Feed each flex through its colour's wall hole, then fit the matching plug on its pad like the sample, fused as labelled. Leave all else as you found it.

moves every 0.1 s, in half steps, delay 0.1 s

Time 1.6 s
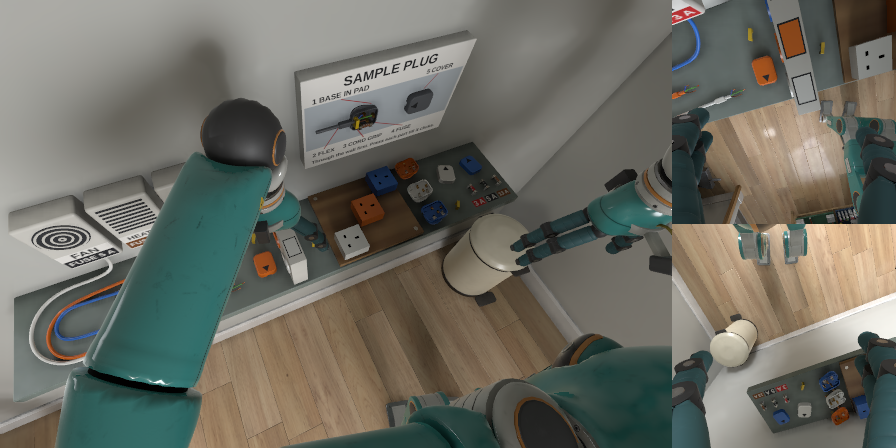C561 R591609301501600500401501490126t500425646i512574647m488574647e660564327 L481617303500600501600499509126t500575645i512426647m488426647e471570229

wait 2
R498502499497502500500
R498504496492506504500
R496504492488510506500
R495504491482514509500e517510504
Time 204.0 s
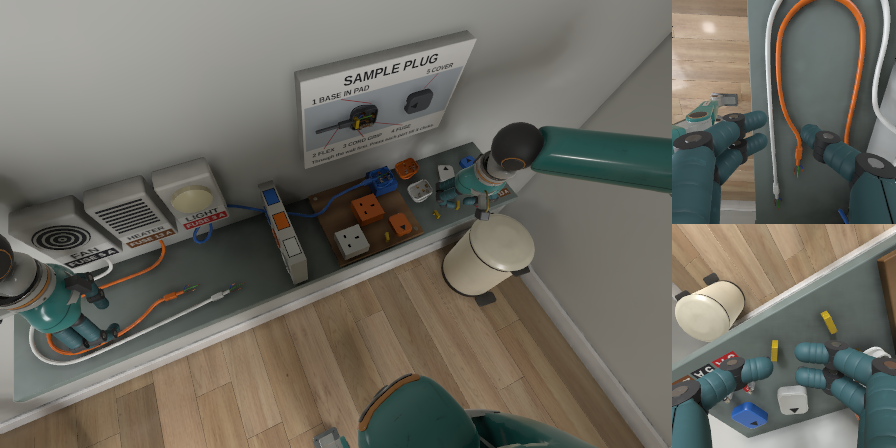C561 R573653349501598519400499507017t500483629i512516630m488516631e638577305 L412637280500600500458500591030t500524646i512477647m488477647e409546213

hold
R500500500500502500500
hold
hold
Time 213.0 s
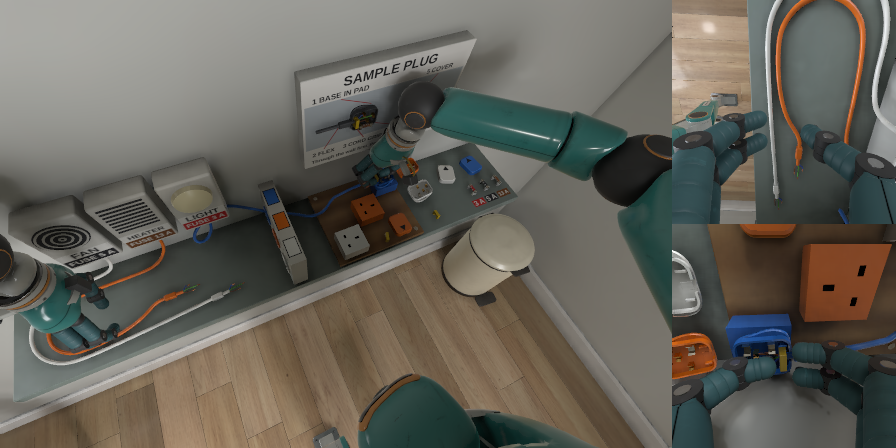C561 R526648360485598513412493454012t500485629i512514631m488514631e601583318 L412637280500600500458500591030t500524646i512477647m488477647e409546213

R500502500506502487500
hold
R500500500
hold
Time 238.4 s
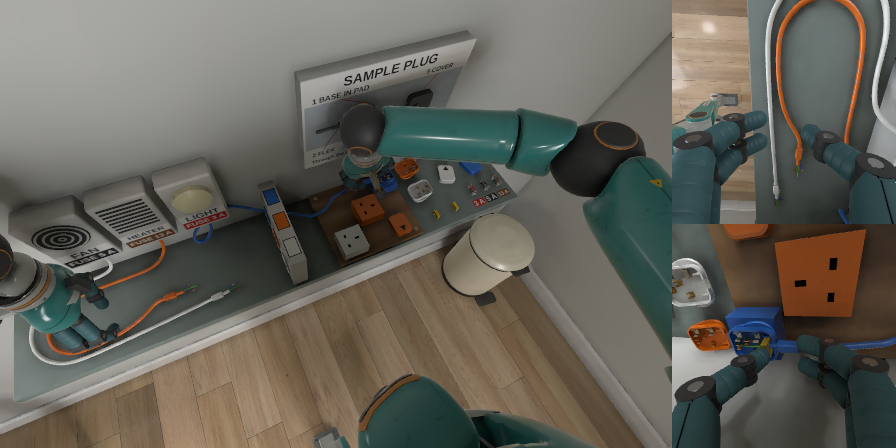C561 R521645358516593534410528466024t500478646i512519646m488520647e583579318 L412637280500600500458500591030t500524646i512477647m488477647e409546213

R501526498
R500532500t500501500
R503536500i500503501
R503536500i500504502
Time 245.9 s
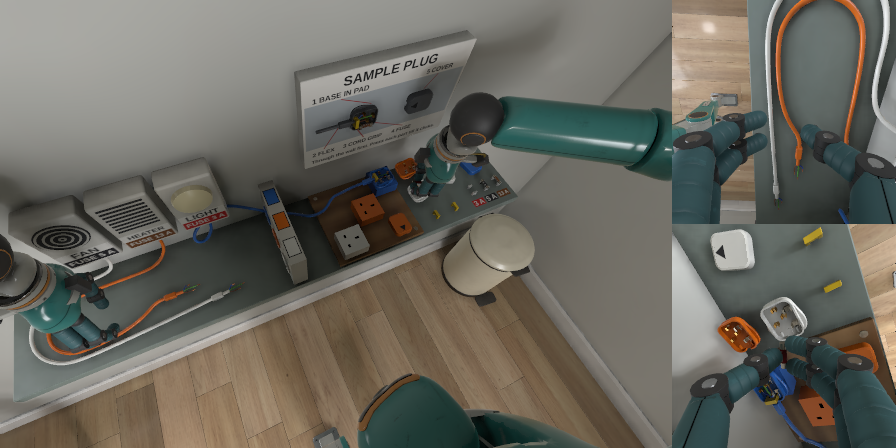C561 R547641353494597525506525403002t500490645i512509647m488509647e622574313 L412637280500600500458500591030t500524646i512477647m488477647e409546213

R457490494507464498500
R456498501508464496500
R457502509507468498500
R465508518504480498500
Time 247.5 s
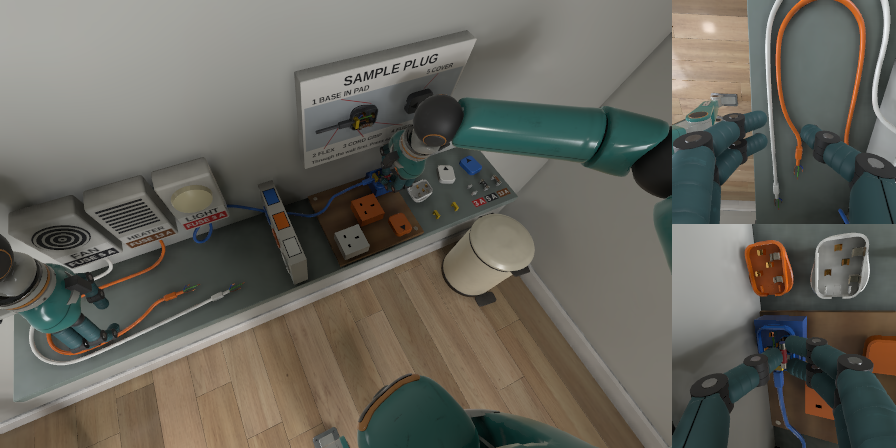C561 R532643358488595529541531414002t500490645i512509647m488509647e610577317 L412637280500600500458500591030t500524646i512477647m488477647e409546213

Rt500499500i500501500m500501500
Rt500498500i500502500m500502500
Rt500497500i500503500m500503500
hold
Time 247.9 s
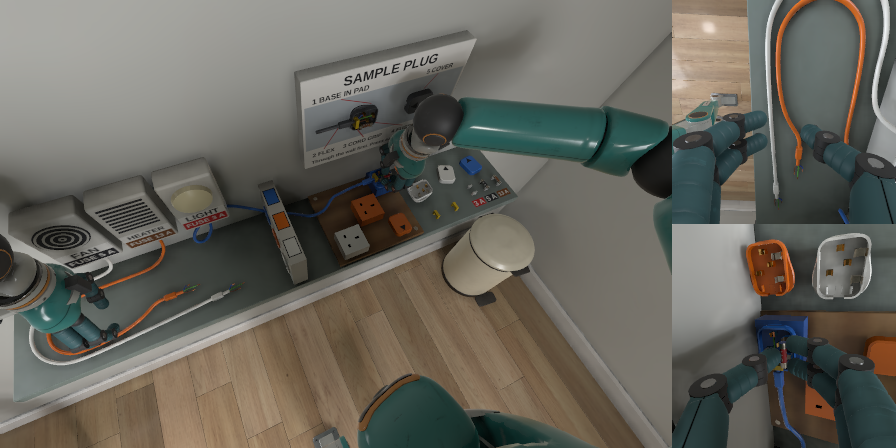C561 R532643359488595529541531414005t500488645i512510647m488510647e609577317 L412637280500600500458500591030t500524646i512477647m488477647e409546213

R500500500t500498500
hold
R500498500
R504492495
R505488491t500496500i500504500m500504500
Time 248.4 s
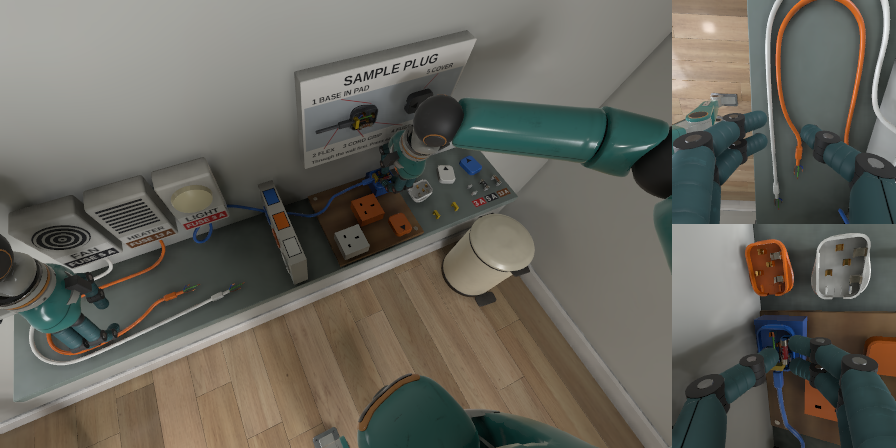C561 R532643358488595529541531415009t500486645i512512647m488512647e610577317 L412637280500600500458500591030t500524646i512477647m488477647e409546213

R506492487498502499500t500487500i500511500m500511500
R508500483496502499500t500485500m500510500
R508506483t500490500
R507508485497500500500t500498500
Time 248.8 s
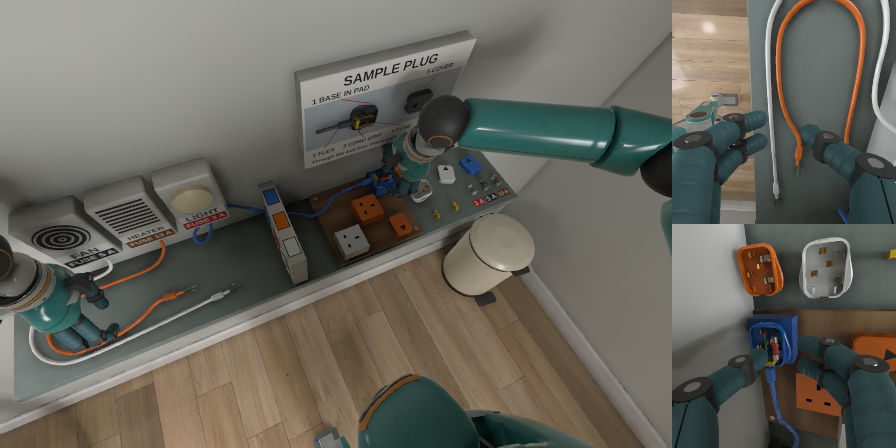C561 R534642355488595527541530414029t500475645i512521647m488521647e611576316 L412637280500600500458500591030t500524646i512477647m488477647e409546213

R505506491497500500500t500502500
Rt500503500
hold
hold
hold
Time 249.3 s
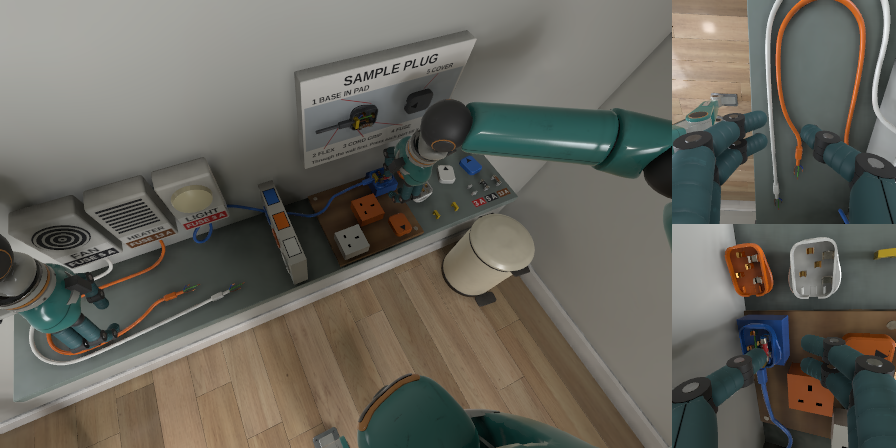C561 R535643354488596526541529413030t500476645i512523647m488523647e613576316 L412637280500600500458500591030t500524646i512477647m488477647e409546213

R500508500
R500516500
R500522500
R500522500
R501524498
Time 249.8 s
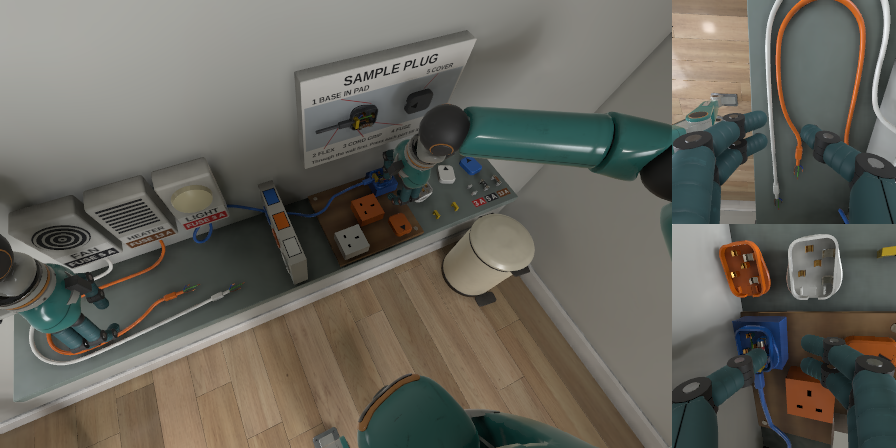C561 R535646354488596526541529413030t500476645i512523647m488523647e612577316 L412637280500600500458500591030t500524646i512477647m488477647e409546213

R501530498
R501536498t500500501
R501538498
R504540495t500499503
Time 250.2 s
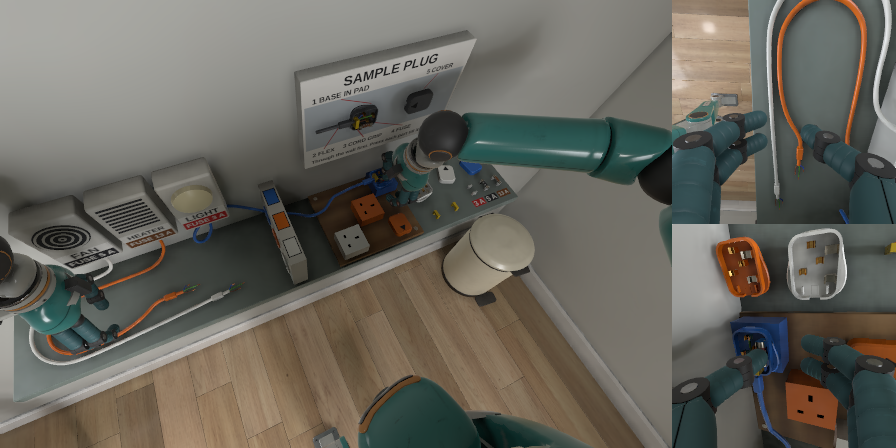C561 R534647354487595528540531414029t500477644i512523647m488523647e612579316 L412637279500600500458500591030t500524646i512477647m488477647e409546213

Rt500498503
hold
Rt500498504
R504534498 L502498507
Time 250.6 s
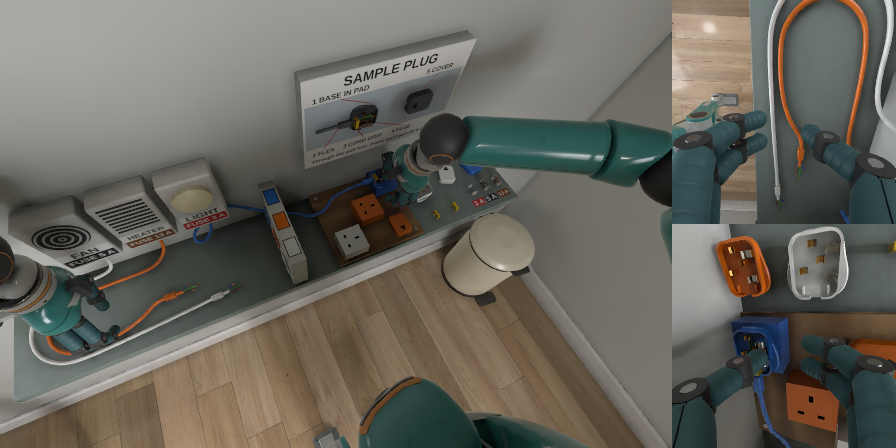C561 R534647354486594530540533414029t500477644i512523647m488523647e613579316 L412638279500600500458500591030t500524646i512477647m488477647e409546213

R504518498 L524508511497498500500
R504500498 L548520520494498498500
R503482500 L563528527492500497500
R503468500494502498500t500496502i500503500m500504500 L569528526492500497500
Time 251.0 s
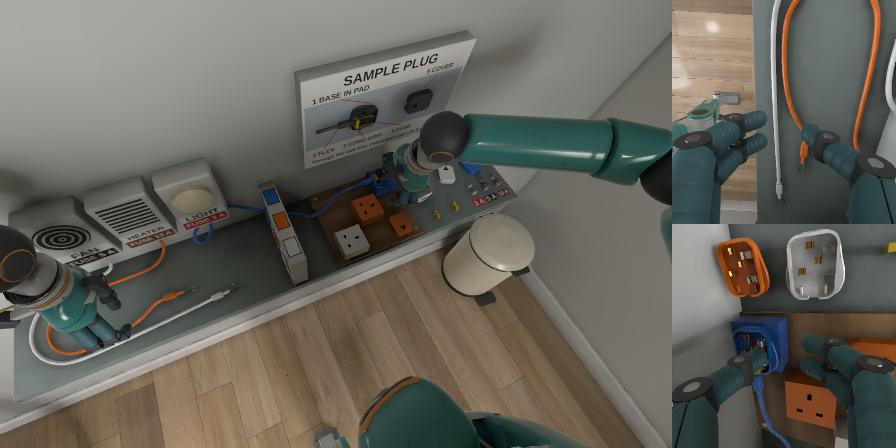C561 R534646354487595528540531414030t500475646i512523647m488523647e613579316 L417640281500600497458502591030t500524646i512477647m488477647e410547217

R514474496498516499500t500486500i500511500m500512500e504476498 L560526517495500496500
R526492487498530499500t500487499i500513500m500514500 L548522510495500496500
R530504488498536499500t500491498 L526514505
R529506492500536500500t500497498 L509506505
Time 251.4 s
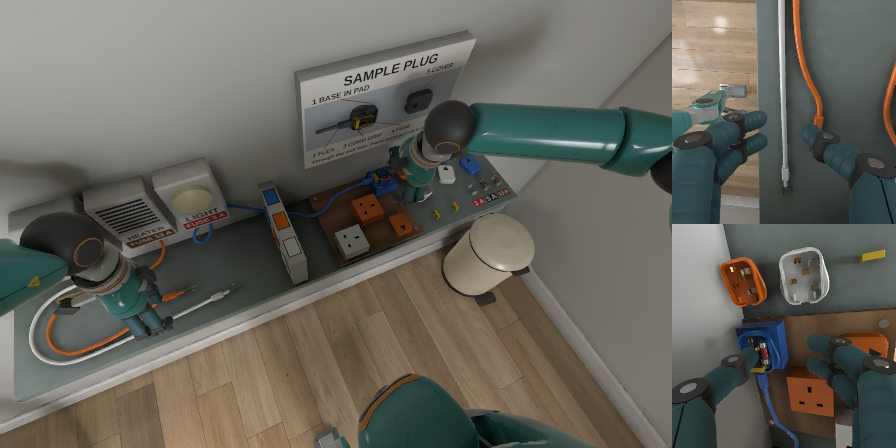C561 R538642352491596527531529409049t500465648i512531647m488531647e614575316 L430646285503600493458507590030t500524646i512477647m488477647e413549227

R530506498500536500500
R527504501498536499500
R526502503498538499500
R523502503500538500500
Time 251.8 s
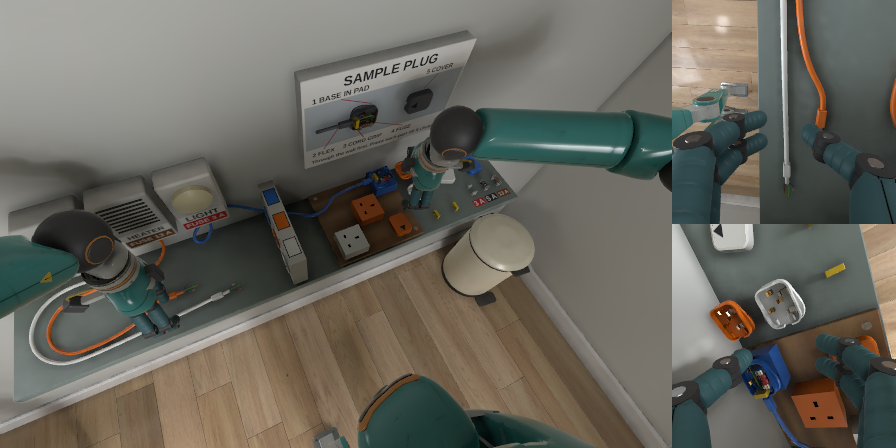C561 R544643352499596529505529404057t500462646i512536647m488537647e616575315 L431646286503600493458508590030t500524646i512477647m488477647e414549228

R523500506500536500500
R524500509498536499500
R523500510498536499500
R521500509500536500500
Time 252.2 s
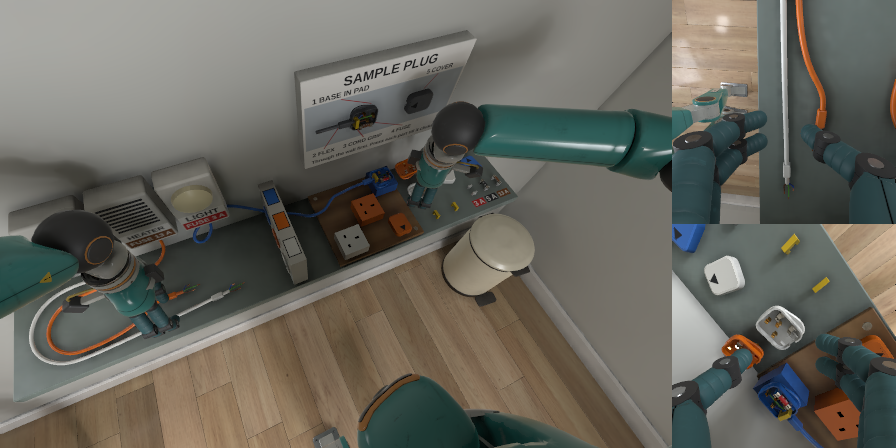C561 R549643353507596527478528407057t500462646i512536647m488537647e616575315 L431646286503600493458508590030t500524646i512477647m488477647e414549228

R521500509500536500500
R523500510498536499500
R521498512498536499500
R521498512500538500500
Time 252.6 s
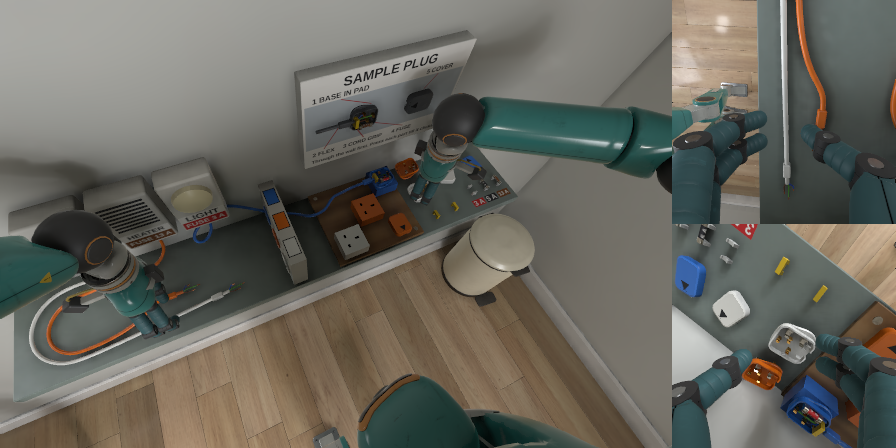C561 R554642355514596524454528416057t500462646i512536647m488537647e616575315 L431646286503600493458508590030t500524646i512477647m488477647e414549228

R521498512501536498500e494494501
R523500513500536500500
R522498515500536500500
R522502515498536499500
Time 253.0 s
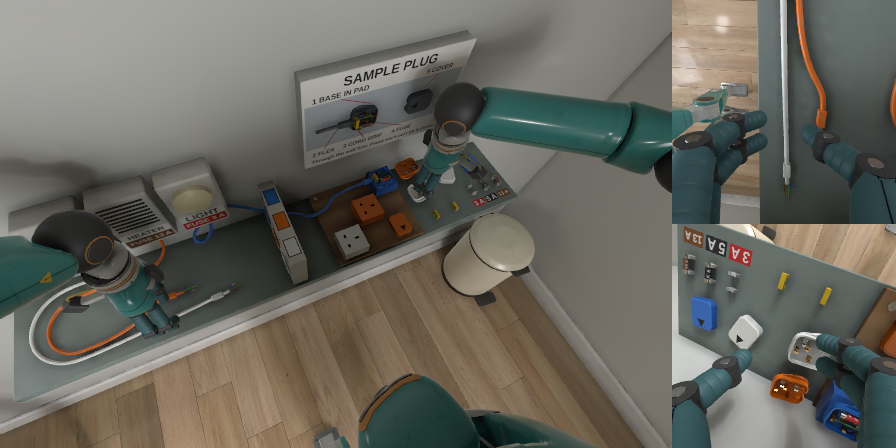C561 R559641358520596519433528431057t500462646i512536647m488537647e615575316 L431646286503600493458508590030t500524646i512477647m488477647e414549228

R520500513500536500500
R521500512502536501500
R523502513502538504500
R523502513502536504500
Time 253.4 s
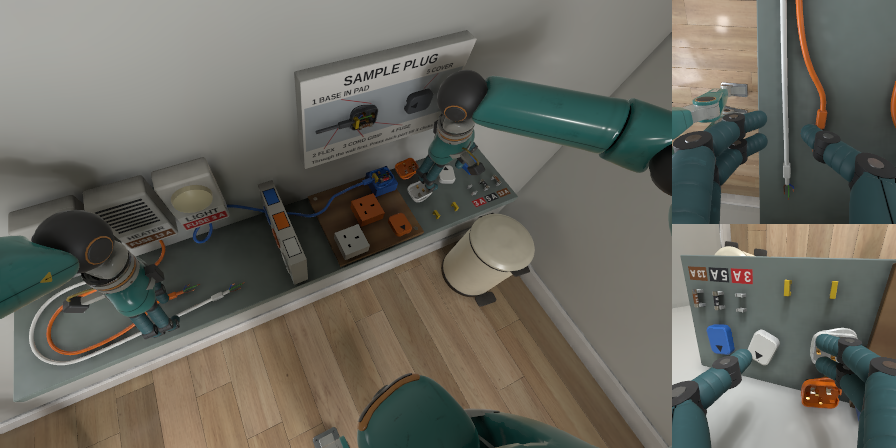C561 R564641361524596513417528452057t500462646i512536647m488537647e614576316 L431646286503600493458508590030t500524646i512477647m488477647e414549228

R523504513503536505500
R521504512505536507500
R521504512504534508500
R522504515504534508500
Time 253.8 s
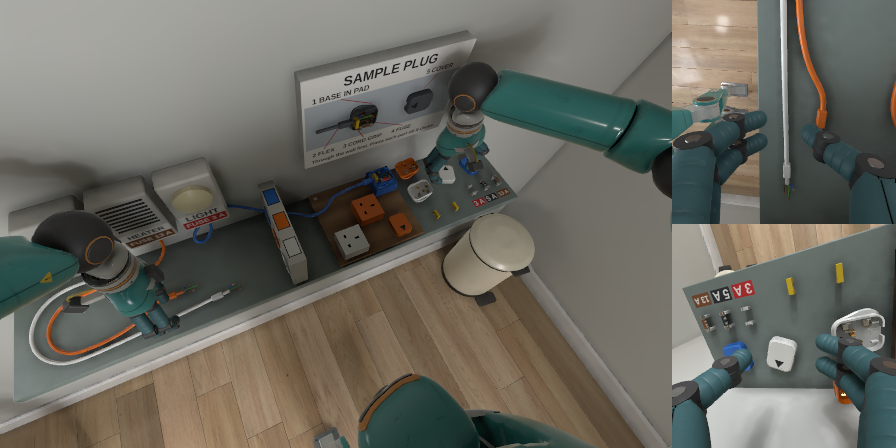C561 R569642363523597509406524478057t500462646i512536647m488537647e616577315 L431646286503600493458508590030t500524646i512477647m488477647e414549228

R522506515505536507500
R523506513505536507500
R521506512504534508500e511496496
R523506513504534508500
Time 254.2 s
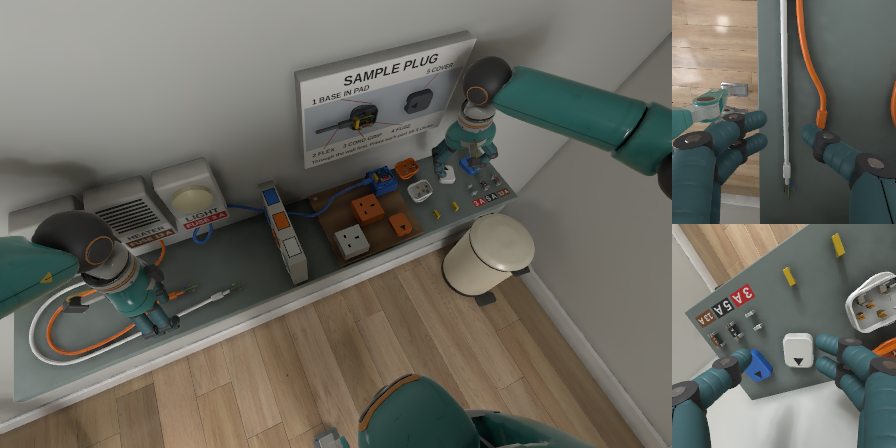C561 R573643366519598506402519504057t500462646i512536647m488537647e619578314 L431646286503600493458508590030t500524646i512477647m488477647e414549228

R522504515505534507500
R522508515503536505500
R522508515504536508500
R522506515504536508500
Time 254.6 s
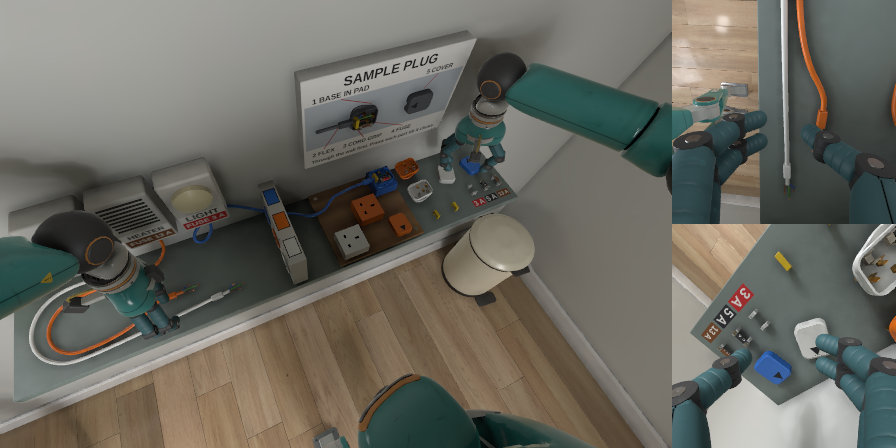C561 R578644369516599504406514530057t500462646i512536647m488537647e621578313 L431646285503600493458508590030t500524646i512477647m488477647e414549228

R522506515505536507500
R520506516505534507500
R519506518505534507500
R519506518505536507500
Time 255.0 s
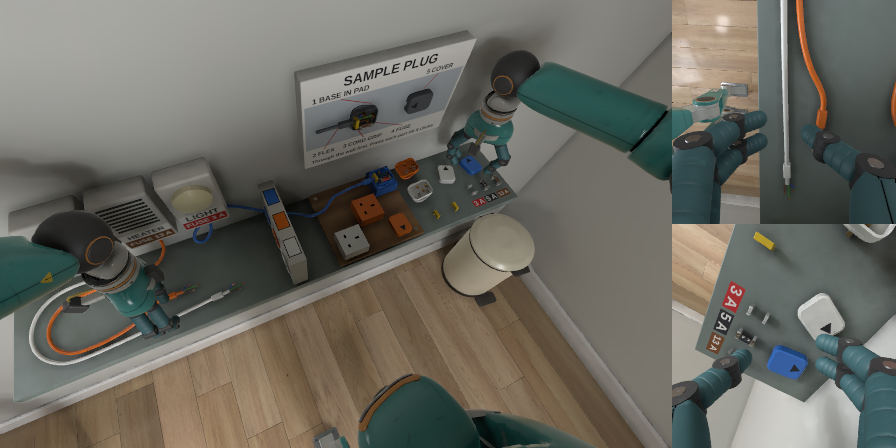C561 R583646373510599504418506557057t500462646i512536647m488537647e623579312 L431646286503600493458508590030t500524646i512477647m488477647e414549228

R519508518504536508500
R520508520504534508500
R517506524505534507500
R514506524505532507500
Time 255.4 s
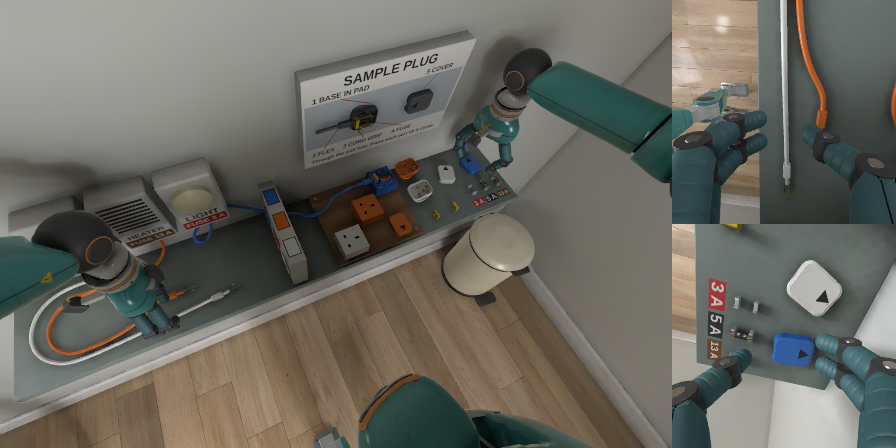C561 R586647377506600504434501575057t500462646i512536647m488537647e624581312 L431646286503600493458508590030t500524646i512477647m488477647e414549228

R509504515502520504500
hold
hold
hold
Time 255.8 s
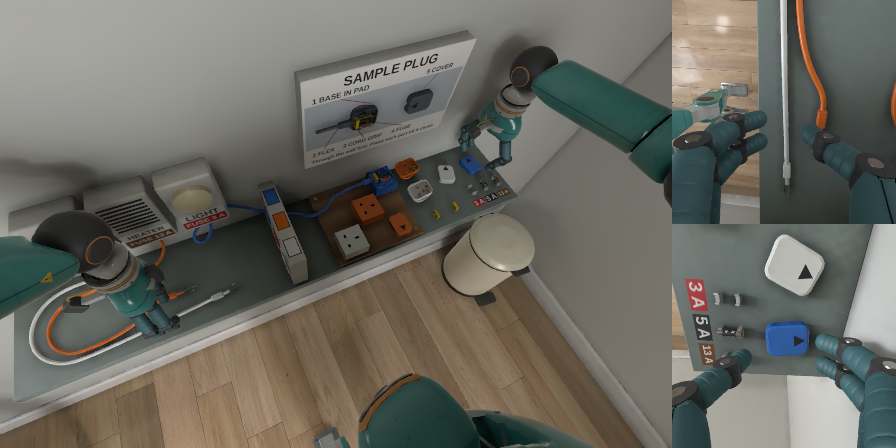C561 R588648380504600505447498584057t500462646i512536647m488537647e623582312 L431646286503600493458508590030t500524646i512477647m488477647e414549228

R498518503501500498500
R498534506
R499536504
R499526504
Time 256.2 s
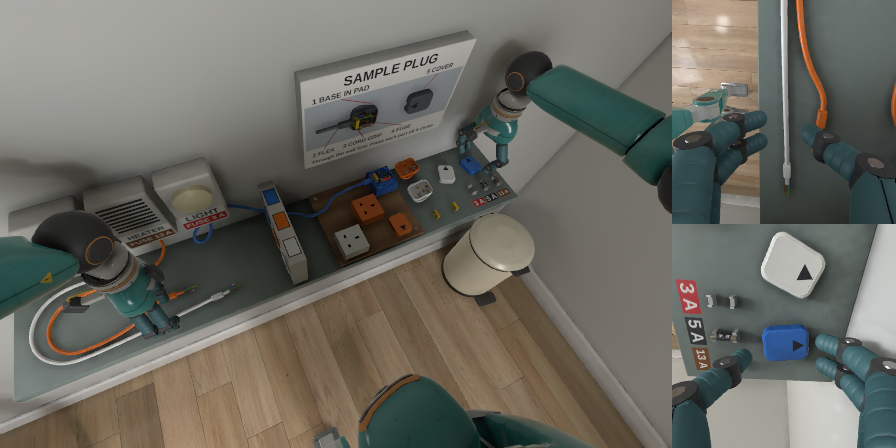C561 R588651381504600505446498584057t500462646i512536647m488537647e622584313 L431646286503600493458508590030t500524646i512477647m488477647e414549228

R499520502
R500518500
hold
R500504500
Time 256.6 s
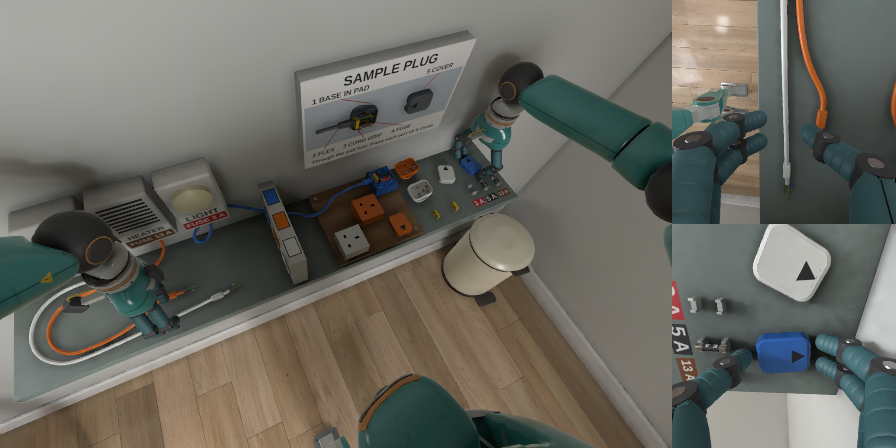C561 R588656381504600505447498585057t500462646i512536647m488537647e621586313 L431646286503600493458508590030t500524646i512477647m488477647e414549228

Rt500504500i500496500m500496500
Rt500511500i500495500m500489500
hold
Rt500505500i500495500m500494500
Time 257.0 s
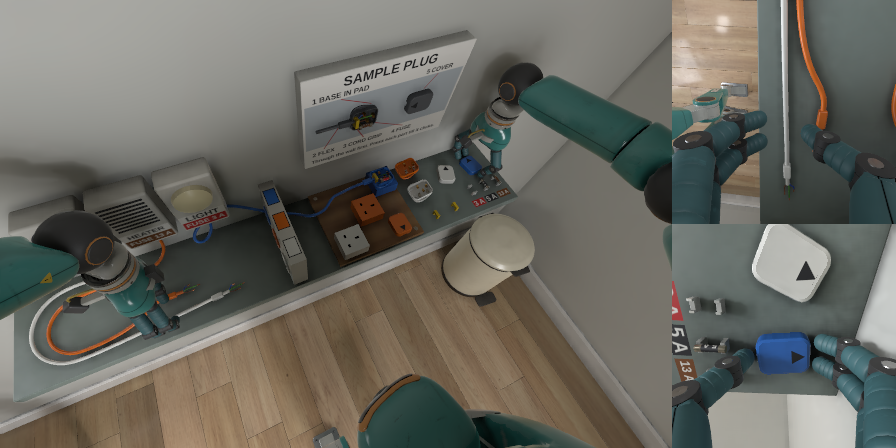C561 R588656381504600505447498585049t500466646i512534647m488531647e621586313 L431646285503600493458508590030t500524646i512477647m488477647e414549228

Rt500500499i500495500m500500499
Ri500495500
Rt500502500i500499500m500498500
Rt500509499i500497499m500493499
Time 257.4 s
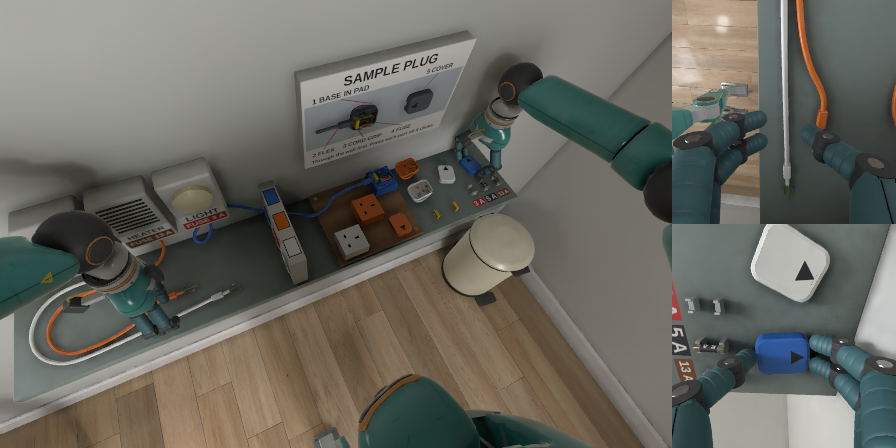C561 R588656381504600506447497585047t500467645i512530647m488531646e620586313 L431647286503600493458508590030t500524646i512477647m488477647e414549228

Rt500515497i500493498m500489498
Rt500518496i500489498m500487497
Rm500487497
R500498500t500516496i500489498m500486497e504490501
R500488500
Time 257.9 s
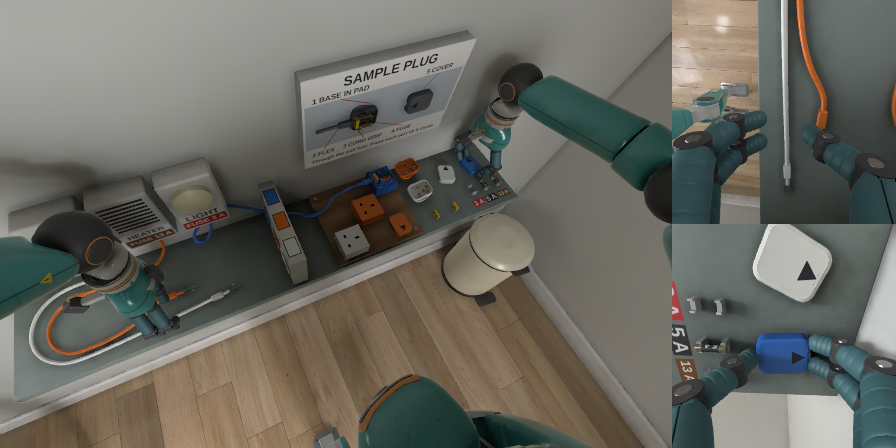C561 R588656381504600505447498585043t500469645i512529646m488529647e621586313 L431646285503600493458508590030t500524646i512477647m488477647e414549228

R500474500
R499464502
R500478500t500513497i500489498m500490498
Rt500491503i500505502m500508502
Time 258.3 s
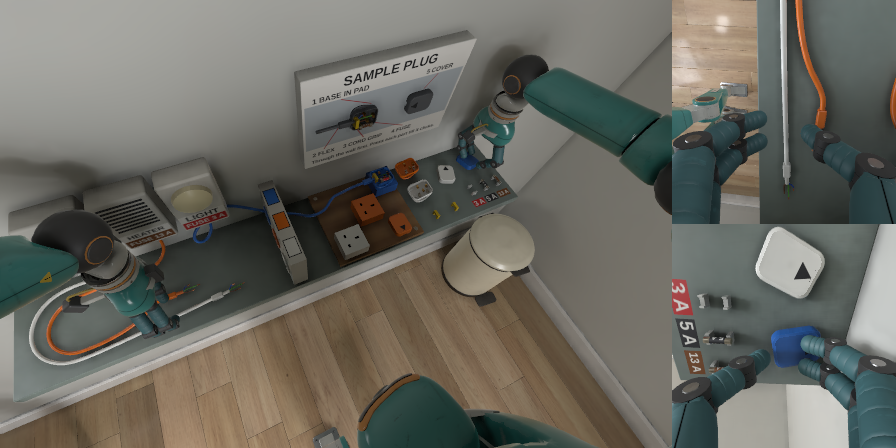C561 R588651381504600506446498584018t500483642i512520644m488517644e622583313 L431646286503600493458508590030t500524646i512477647m488477647e414549228

hold
hold
hold
R502500501
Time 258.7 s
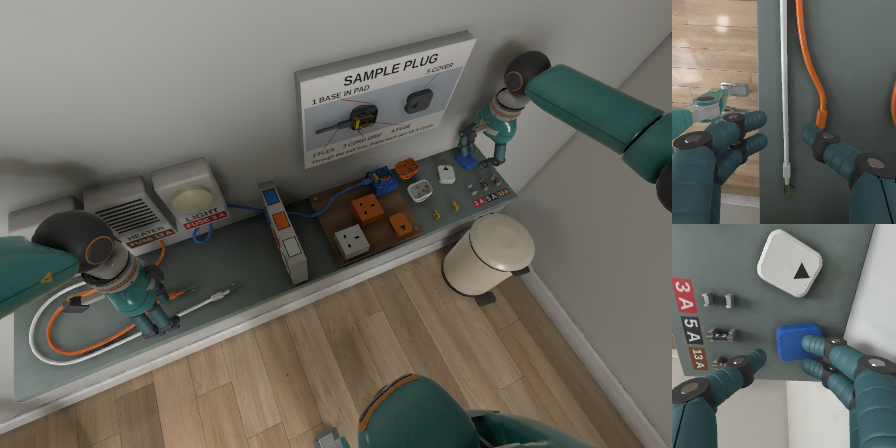C561 R588650381504600505446498584034t500474645i512525646m488525646e622582313 L431646286503600493458508590030t500524646i512477647m488477647e414549228

R502502501
hold
hold
hold
R500514500
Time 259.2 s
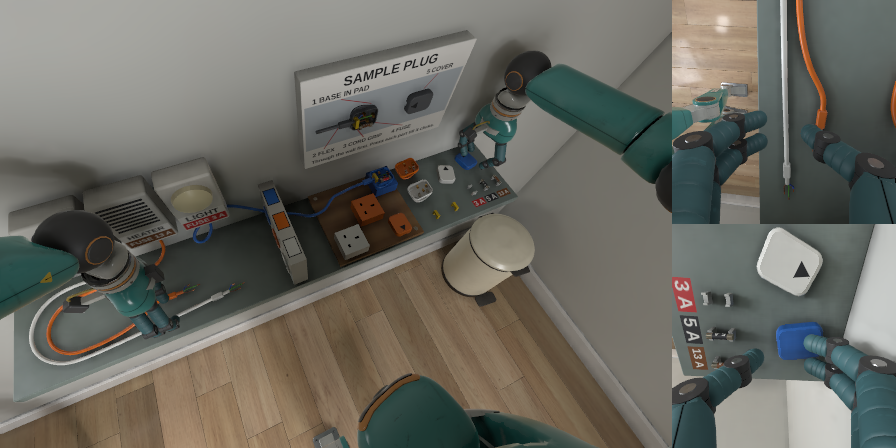C561 R588651381504600505447498584035t500473645i512526647m488526646e622583313 L431646286503600493458508590030t500524646i512477647m488477647e414549228

R500526500
R500528500
R502522501
Ri500502501
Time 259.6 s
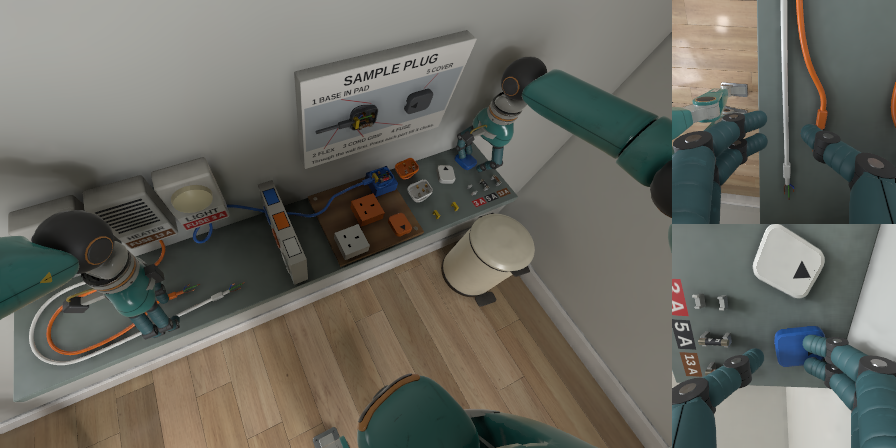C561 R588654382504600506447497584035t500473645i512524646m488526646e621584313 L431646286503600493458508590030t500524646i512477647m488477647e414549228

R502520497498500499500t500495500i500508502m500505500
Rt500489500i500517502m500513500
Ri500519502m500515500
Ri500521503m500516501
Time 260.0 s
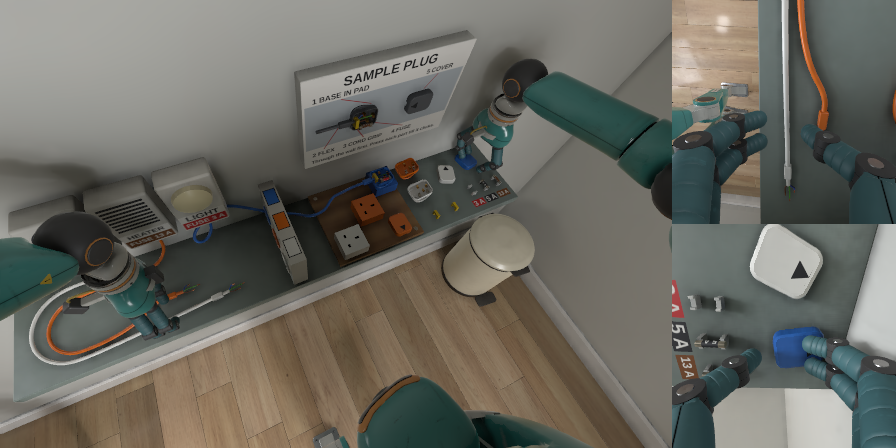C561 R588654382503600507447495585040t500469645i512525644m488527645e622585313 L431647285503600492458508590030t500524646i512477647m488477647e414549228

Ri500520503m500513501
Ri500518503m500508501
R504514498i500515503
R504502498497500495500m500499500
